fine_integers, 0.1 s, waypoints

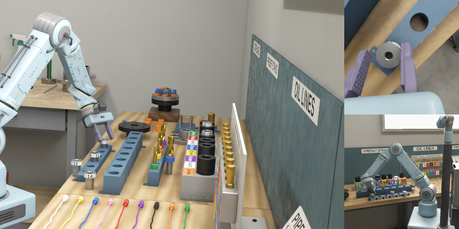R 524 -59 60, -7 -57 -82, -99 11 0, 44. Base. Camera -975 -1392 563, 81 56 -20, 58 -82 6
52436,-5864,6005,17557,-19637,5490,4427,0,0,0

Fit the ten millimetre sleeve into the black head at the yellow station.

52581,-5821,5680,17582,-19625,5491,4427,-23,-12,4
